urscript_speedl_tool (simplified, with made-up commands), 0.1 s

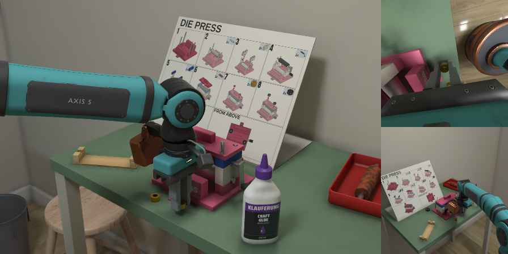R -24 550 844, 0 100 0, -65 0 -76, 20. Camera 578, 0 41 91, 100 1 0

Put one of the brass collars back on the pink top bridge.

speedl(in_tool([0.026, -0.063, -0.207, 0.00, 0.00, 0.00]), a=5)
rq_move(231)
